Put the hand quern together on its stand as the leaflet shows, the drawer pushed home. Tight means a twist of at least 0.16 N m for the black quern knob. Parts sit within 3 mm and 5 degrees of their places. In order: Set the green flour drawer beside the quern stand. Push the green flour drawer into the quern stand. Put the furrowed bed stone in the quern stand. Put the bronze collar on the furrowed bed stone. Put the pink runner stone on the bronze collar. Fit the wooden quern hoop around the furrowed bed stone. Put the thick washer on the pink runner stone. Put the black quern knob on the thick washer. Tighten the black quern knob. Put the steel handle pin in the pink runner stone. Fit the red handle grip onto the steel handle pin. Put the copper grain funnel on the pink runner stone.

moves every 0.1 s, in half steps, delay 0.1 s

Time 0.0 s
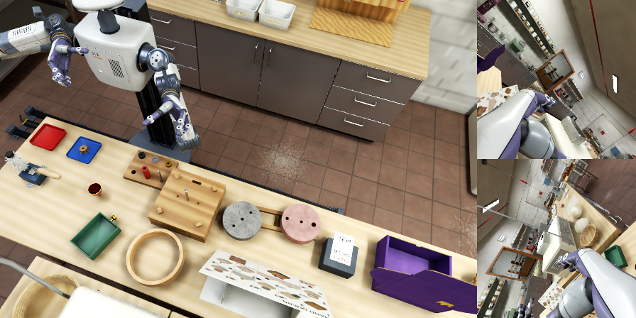C558 R376683451583486446451528418096t515488623i521606624m504606625r487607622l472604602e273708490 L452691397459490409409512540096t515512623i521394624m504394625r487393622l472396602e457782451

hold
B500501503
B500503511
B500506523
B500508536
B501511547
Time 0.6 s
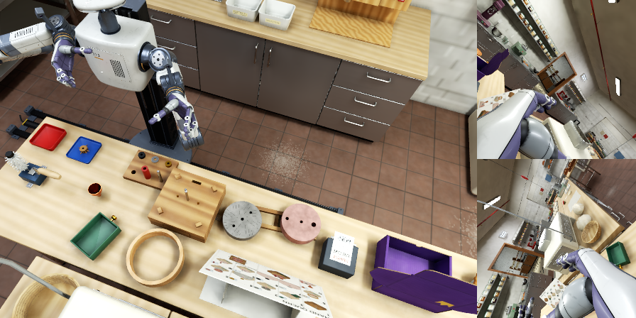C558 R386683450587486452457529414096t515488623i521606624m504606625r487607622l472604602e279708484 L465691402466490406406512533096t515512623i521394624m504394625r487393622l472396602e465782455

B501514556
B502517566
B503518573
B504519578
B505520582
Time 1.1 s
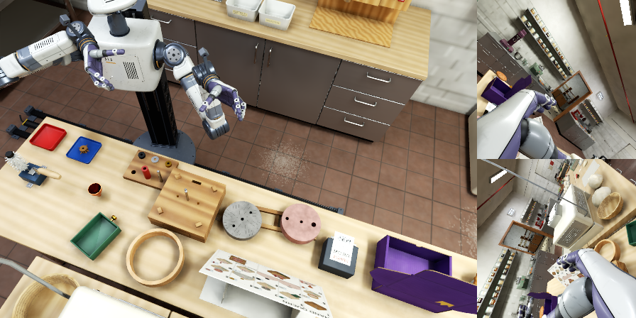C558 R416683450595486472477529407096t515488623i521606624m504606625r487607622l472604602e306708458 L504691420487490401401512512096t515512623i521394624m504394625r487393622l472396602e493782474

B507521583
B508520582
B508519580
B509517578
B510515571
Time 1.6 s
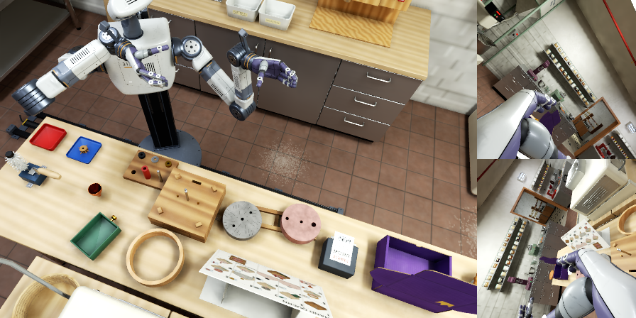C558 R454683458599486501505529404096t515488623i521606624m504606625r487607622l472604602e345708434 L546691455516490402402512483096t515512623i521394624m504394625r487393622l472396602e520782503

B509513564
B508511554
B507508546
B505506535
B503504522
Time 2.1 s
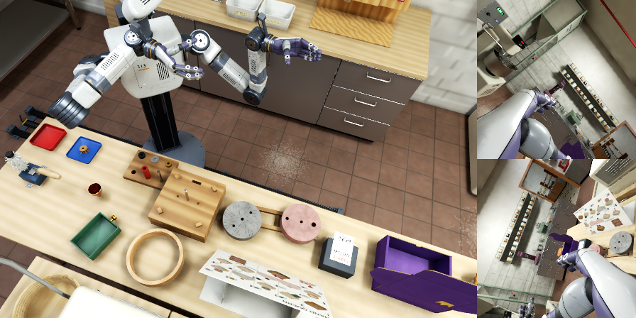C558 R475683467597486519522529407096t515488623i521606624m504606625r487607622l472604602e373708424 L567691481534490406407512465096t515512623i521394624m504394625r487393622l472396602e532782524

B502501509
hold
hold
hold
hold
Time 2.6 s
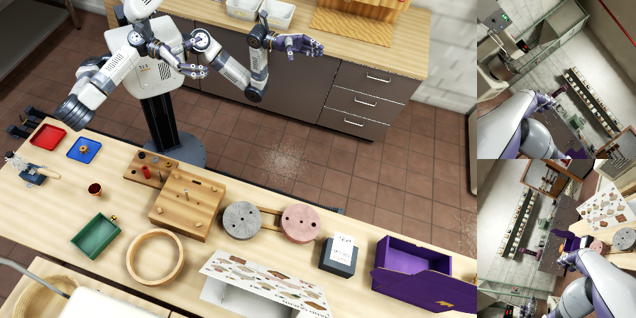C558 R476683468597486521524528407096t515488623i521606624m504606625r487607622l472604602e375708423 L567691483535490407408512464096t515512623i521394624m504394625r487393622l472396602e533782525

hold
hold
hold
hold
hold
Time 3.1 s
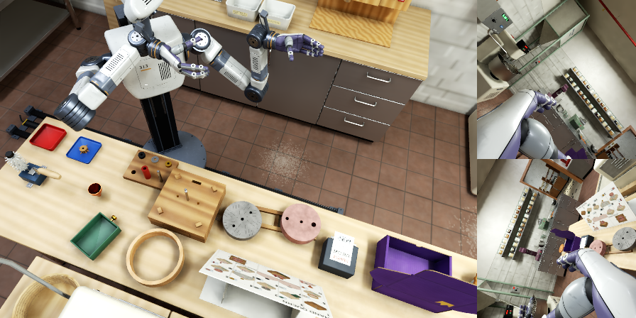C558 R476683468597486521524529407096t515488623i521606624m504606625r487607622l472604602e375708423 L568691483535490407408512464096t515512623i521394624m504394625r487393622l472396602e533782525

hold
E493501
E471505
E439510
E405515
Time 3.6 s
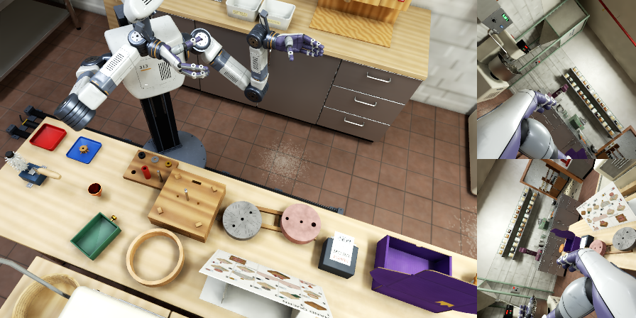C558 R476683468597486521524529407096t515488623i521606624m504606625r487607622l472604602e375708423 L568691483535490407408512464096t515512623i521394624m504394625r487393622l472396602e533782525

E383519
E378520
E392518
E424512
hold
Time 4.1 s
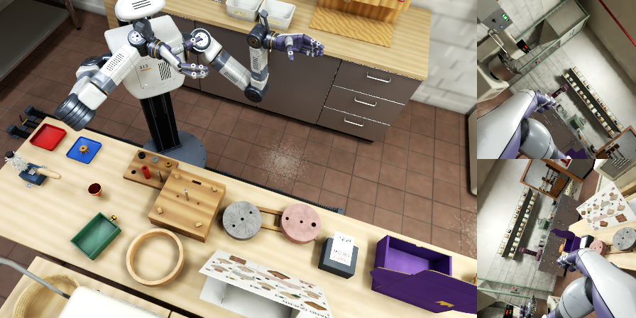C558 R476683468597486521524529407096t515488623i521606624m504606625r487607622l472604602e375708423 L568691483535490407408512464096t515512623i521394624m504394625r487393622l472396602e533782525

hold
hold
hold
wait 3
Rt500499499i500502499
Rt500492497i500509496m500505498r500502499
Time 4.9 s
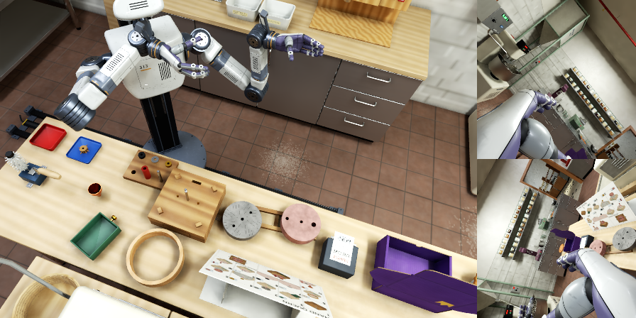C558 R476683468597486521524529407096t515488623i521606624m504606625r487607622l472604602e375708423 L568691483535490407408512464096t515512623i521394624m504394625r487393622l472396602e533782525

Rt500484492i500516491m500514492r500510495l499505497
Rt500480486i500521485m500520486r500517489l499510493
Rt499484487i500518485m500514488r500518487l498517486
Rt498491491i500510490m500511490r500511491l499513488
Rt500496496i500505495r500508493
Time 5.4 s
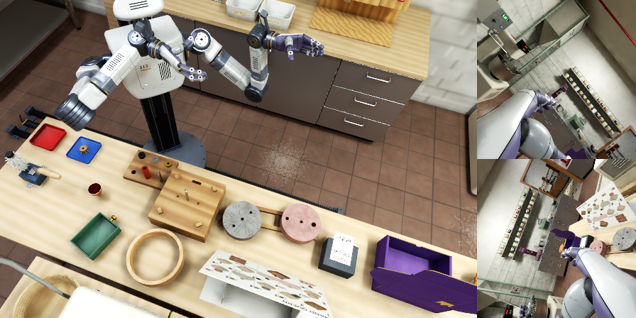C558 R476683468597486521524529407096t515466609i521627610m504625612r487625610l471617592e375708423 L568691483535490407408512464096t515512623i521394624m504394625r487393622l472396602e533782525

Rr500505496l499505495
Rt501500500i500499501m500500501r500501499l500502498
R500498506504494500500t500503502i500497502m500499501r500497503l501500500
R497496516511484500500t500516510i500490506m500495503
R496492529520468500500t500505504i500496502m500498501l500499501
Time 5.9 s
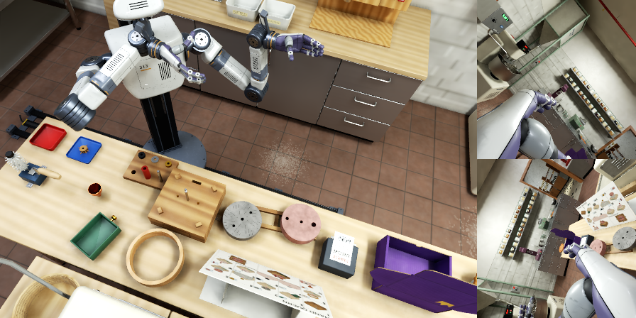C558 R476683469596486523526530408096t515466608i521627609m504629609r487628607l470622587e375709422 L568691483535490407408512464096t515512623i521394624m504394625r487393622l472396602e533782525

R494486539531454498500t501517510i500490505m500494503
R488478543539444495500t500494497i500503499m500499502
R479468543544436493500t500505502i500498501m500498501
R471458533545438486500t500492495i500505498m500502500
R462448523547440481500t500494497m500501500
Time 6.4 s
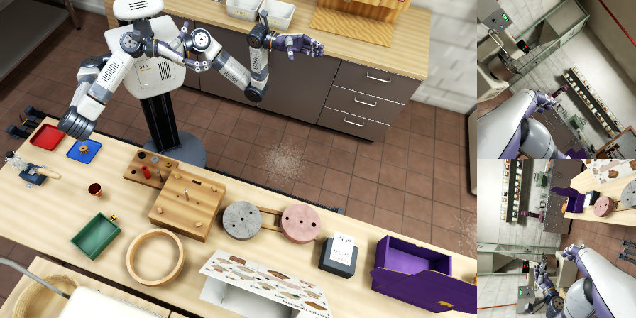C558 R472676481574467558566554447096t515475614i521622613m504625612r487627609l470622588e374725418 L568691483535490407408512464096t515512623i521394624m504394625r487393622l472396602e533782525

R463448510541452480500t500493496
R467456501531464483500
R475466498523476488500
R480474496517484490500
R475470492521482487500
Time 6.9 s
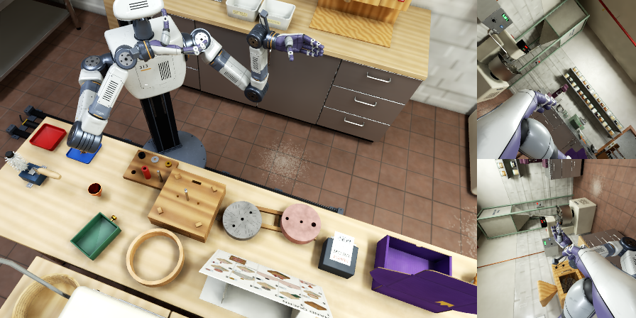C558 R463665482551443565583554482096t515468611i521625611m504626612r487627609l470622588e375737417 L568691483535490407408512464096t515512623i521394624m504394625r487393622l472396602e533782525

R464460483529476482500
R451450466538472477500
R441446449544472473500
R438450437547474470500
R437454428547476470500
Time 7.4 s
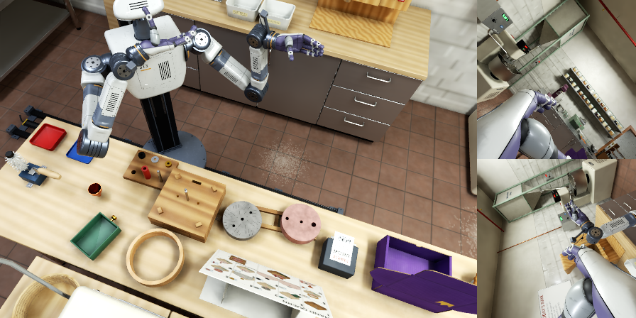C558 R451652474525418551591538515096t515468610i521625611m504626612r487627609l470622588e379752419 L568691483535490407408512464096t515512623i521394624m504394625r487393622l472396602e533782525

R440460420547480472500
R443466415544484473500
R444472411543488475500
R445478409542490477500
R446486408542490477500
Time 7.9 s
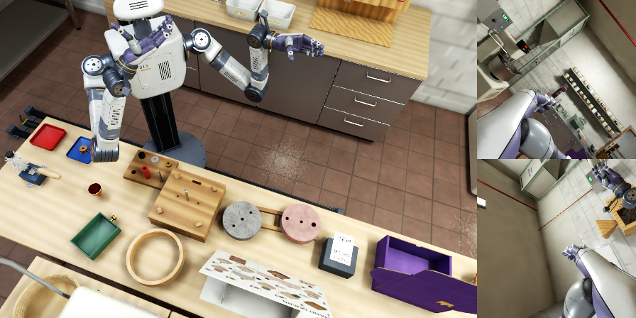C558 R435643451498401516592504538096t515468610i521625611m504626612r487627609l470622588e381764423 L568691483535490407408512464096t515512623i521394624m504394625r487393622l472396602e533782525

R448494408542492477500
R450502407542494477500e393480481
R448510406542494479500e391476485
R449518400545496480500e424492496
R454524403544496484500e446506503
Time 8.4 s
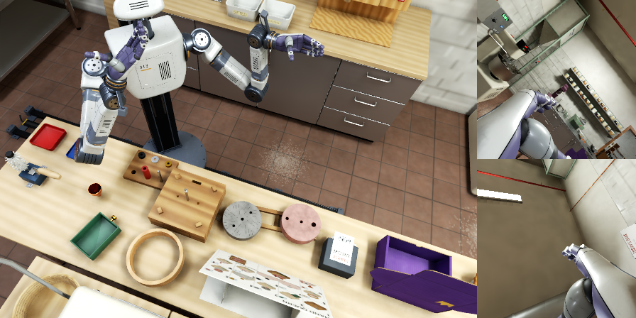C558 R420643425479405479587472540096t515468610i521625611m504626612r487627609l470622588e362763421 L567691483535490407408512464096t515512623i521394624m504394625r487393622l472396602e533782525

R458532404544498484500
R460538405541498485500
R460542409540498487500
R460548409540498487500
R461554412540500487500
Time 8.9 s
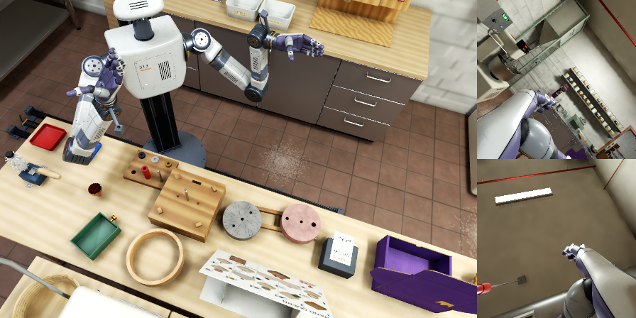C558 R409652400468423445581448526096t515468610i521625611m504626612r487627609l470622588e354768423 L568691483535490407408512464096t515512623i521394624m504394625r487393622l472396602e533782525

R463558413541500489500
R464562415541500489500e467510510
R466566421541500489500
R467570425541498489500
R468576428543498490500
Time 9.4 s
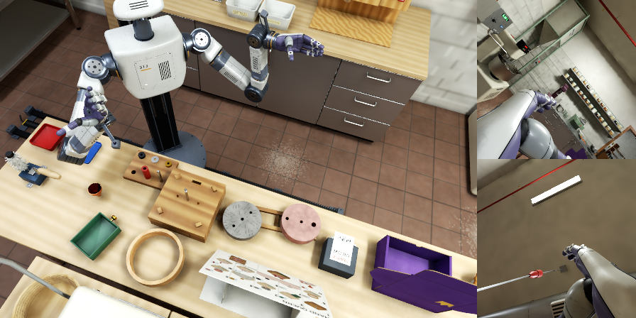C558 R400669377462450422575434505096t515468610i521625611m504626612r487627609l470622588e347771426 L568691483535490407408512464096t515512623i521394624m504394625r487393622l472396602e533782525

R468580432543498492500
R472584438544498495500
R472588443544498495500
R473592450542496494500
R476596455542496494500e463508517
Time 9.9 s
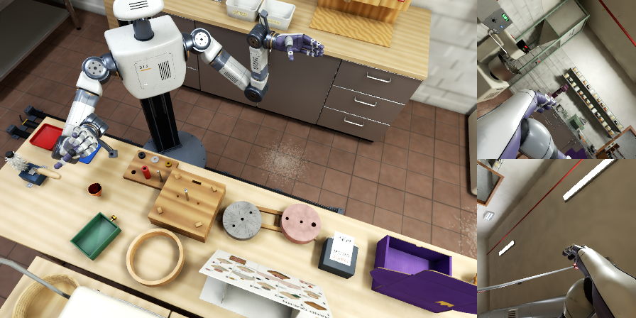C558 R392692360461485409571433481096t515468610i521625611m504626612r487627609l470622588e339775429 L568691483535490407408512464096t515512623i521394624m504394625r487393622l472396602e533782525

R477598458541496496500
R477602462543496496500
R478604469543494496500
R482606477543494496500
R482608481543492496500
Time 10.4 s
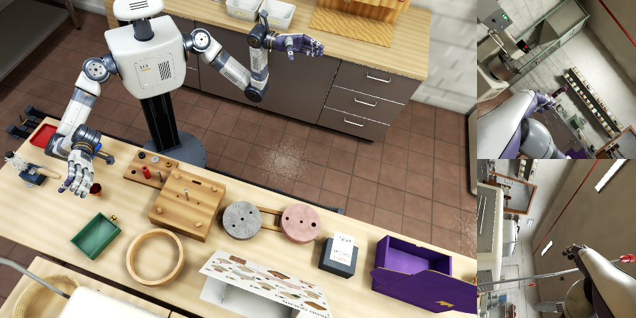C558 R386720351466521408570441460096t515468610i521625611m504626612r487627609l470622588e330777434 L568691483535490407408512464096t515512623i521394624m504394625r487393622l472396602e533782525

R481608488543492496500
R479610493543490496500
R480610500545490497500
R482608506544488499500
R483608510542486498500
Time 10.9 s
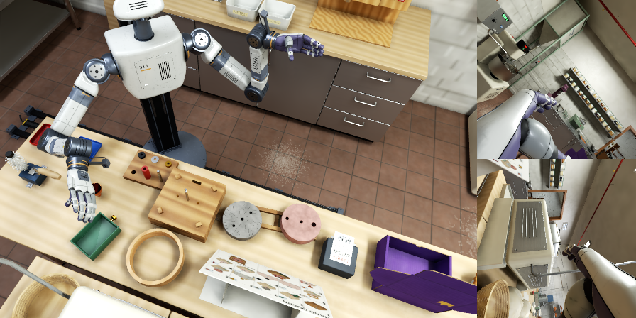C558 R382749349473554420573457446096t515468610i521625611m504626612r487627609l470622588e320777441 L568691483535490407408512464096t515512623i521394624m504394625r487393622l472396602e533782525

R483608515543486496500
R485606520543486496500
R485606524543486496500
R486604529543484496500
R487600531540484497500
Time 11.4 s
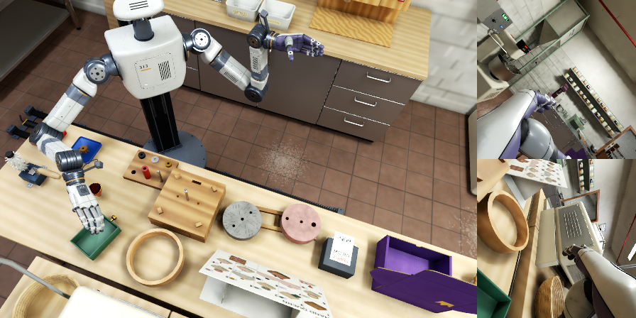C558 R378778355484581443579476444096t515468610i521625611m504626612r487627609l470622588e312776447 L568691483535490407408512464096t515512623i521394624m504394625r487393622l472396602e533782525

R490582528532488496500
R493562521525492498500
R495534511513494499500
R498516506506496500500
hold
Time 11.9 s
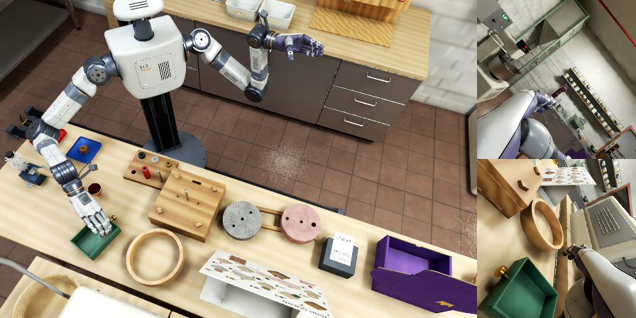C558 R376795361490592461584487447096t515468610i521625611m504626612r487627609l470622588e309777450 L568691483535490407408512464096t515512623i521394624m504394625r487393622l472396602e533782525

hold
R502502501
R503514499
R503532499500502500500
R501550498
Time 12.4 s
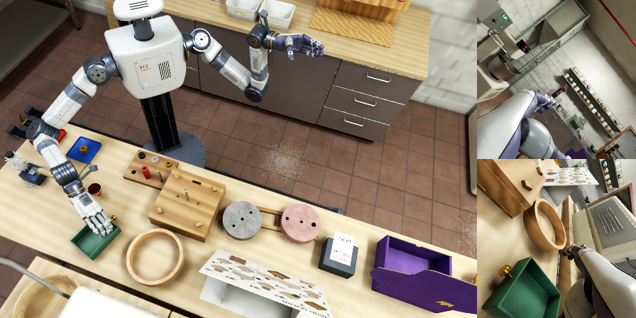C558 R376799361489592462584487447096t515468610i521625611m504626612r487627609l470622588e309778451 L568691483535490407408512464096t515512623i521394624m504394625r487393622l472396602e533782525

R502560501
R500560500501500498500
R500556500
R500546500
R502536501
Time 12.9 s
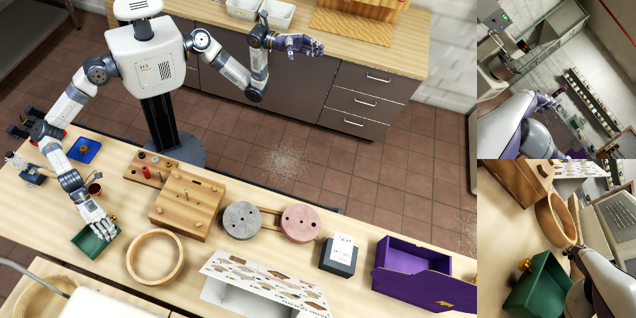C558 R377812361490592462583487446096t515468610i521625611m504626612r487627609l470622588e310783454 L568691483535490407408512464096t515512623i521394624m504394625r487393622l472396602e533782525

R500522500
hold
hold
hold
Rt500505504i500495504m500495504r500494504l501497503
hold
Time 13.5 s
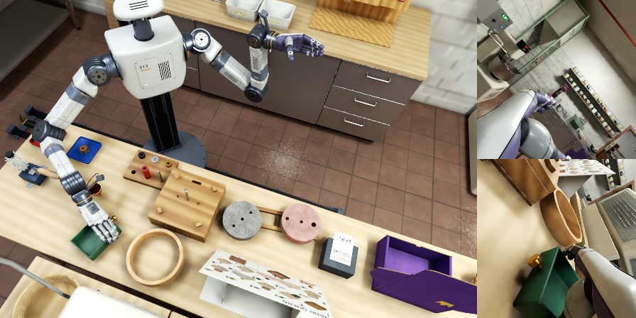C558 R377814361490592462583487446096t515469611i521624612m504625613r487625609l470621588e311784454 L568691483535490407408512464096t515512623i521394624m504394625r487393622l472396602e533782525

Rt500504503i500495504m500495504r500494504l501497503
Rt500497498i500495504m500495504r500495504l501498502
Ri500495504m500495504r500496503l501497503
Ri500500499m500495504r500496503
Ri500501499m500494504r500495503l500497503
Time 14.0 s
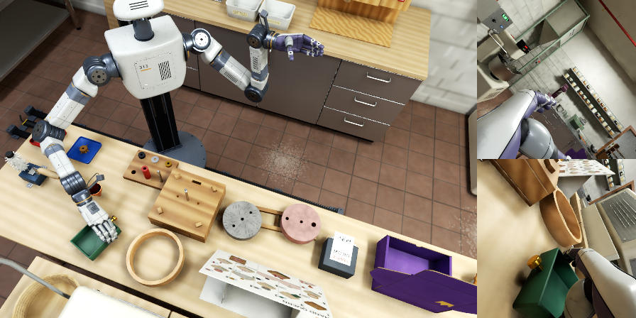C558 R377814361490592462583487446096t515469611i521618617m504616620r487617616l472616593e311784454 L568691483535490407408512464096t515512623i521394624m504394625r487393622l472396602e533782525

Rm500494503r500495503l500496503
Rm500494503r500495503l500496503
Rm500494503r500496503l500496504
Rr500496503l500494505
Rt500505503i500495502m500498500r500497501
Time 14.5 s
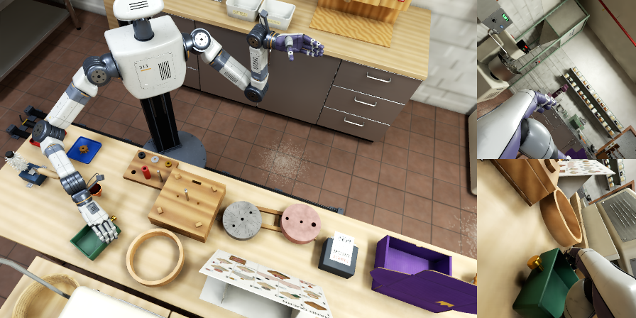C558 R377814361490592462583487446096t515468611i521619616m504609625r488610620l472610598e311784454 L568691483535490407408512464096t515512623i521394624m504394625r487393622l472396602e533782525

Rt501519510i500488505m500495500
Rt501532513i500481506m500490500r500496501
R500490500t502534512i500481506m500487501r500493502
R500470500t502531508i500479506m500483502r500491502l500497502
R504442502t502529505i500480506m500481502r500491502
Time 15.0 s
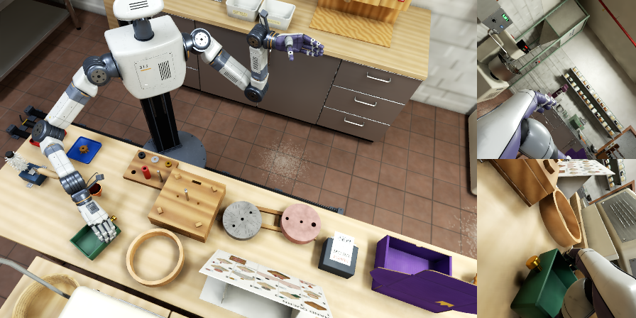C558 R377812361490592462584487447096t516485621i521608620m504606625r488606621l472606601e310783454 L568691483535490407408512464096t515512623i521394624m504394625r487393622l472396602e533782525

R508412506t500530504i500479506m500479501r500489502l500495503
R523398518498498499500t497533504i500481506m501480500r500491502l500496502
R543404538
R565424556500496500500t495533504i500480505m501481500r501492501
R580450567500494500500
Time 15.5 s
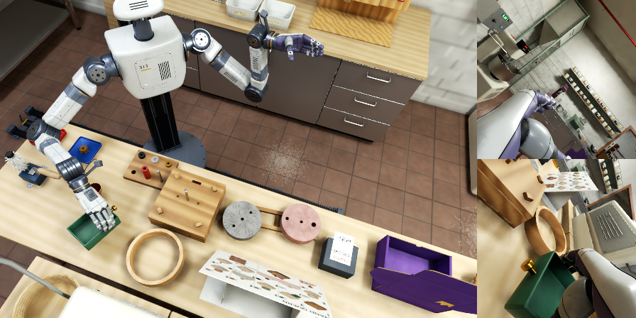C558 R385790368491592462584487448096t517484621i521607623m504603626r487602622l472600604e311777448 L568691483535490407408512463096t515512623i521394624m504394625r487393622l472396602e533782525

R587468572500492500500t495532504
R589476572500492500500
R591480573500492500500t495531504r501491502
R590484575500494500500
R592486576500494500500
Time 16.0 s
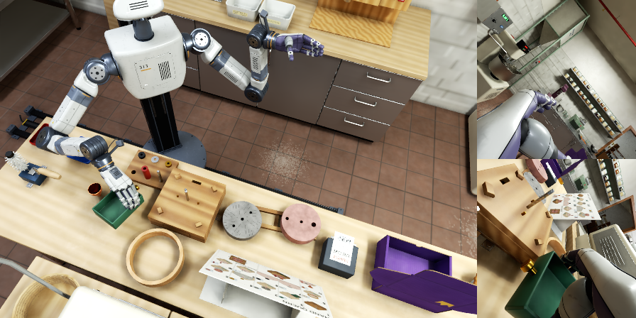C558 R408784387493592461587487453096t516484621i521607623m504603626r488603622l472600604e323782442 L568691483536490407408512463096t515512623i521394624m504394625r487393622l472396602e533782525

R590488575500492500500t494530503
R592492576500492500500
R592494576500492500500
R592494576500492500500t495529503i499480504m501479500
R590494575500492500500
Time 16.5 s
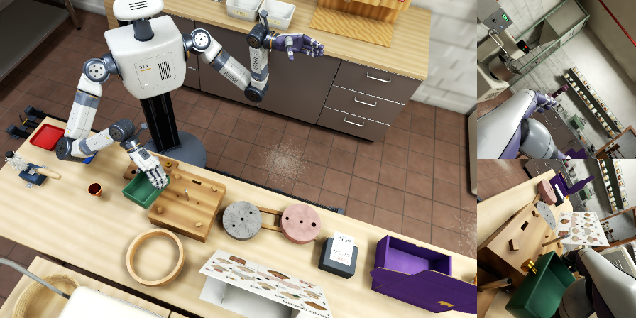C558 R431782406495592461590487459096t516485621i521608623m504604626r488603622l472600604e344787435 L568691483536490407408512463096t515512623i521394624m504394625r487393622l472396602e533782525

R589496577500492500500
R590500575500492500500
R592502576500492500500
R590504575500494500500m501476500r501488502
R589506577500494500500
